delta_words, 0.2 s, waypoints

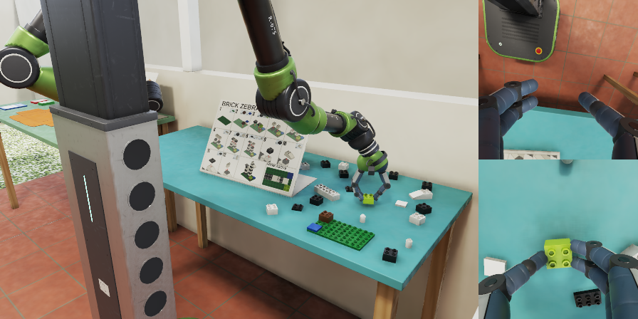R 398 545 1101, 0 100 0, -97 0 25, 25, tips 0 -21 144, 12 22 146, -12 21 146. L -328 444 1174, -1 100 0, -78 0 62, 50, tips 0 34 145, 12 -33 146, -12 -33 146. Base. Camera 581, -1 35 94, 100 2 0

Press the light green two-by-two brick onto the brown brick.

R left 26 up 30 near 17 cw 6 tipleft 1 close 15t500529486i500475490m500474489 L right 0 open 1t500500500i500500500m500500500 B500500500
